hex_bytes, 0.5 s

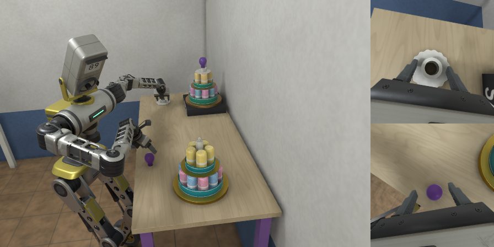R -224 805 1208, 33 86 38, 75 0 -66, 78. L -209 879 1985, -1 82 58, 100 0 1, 72. Base. Camera 1707, -2 48 87, 100 5 0

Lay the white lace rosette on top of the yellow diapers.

8008008008008008004AE7E480282E80080080094E800800800
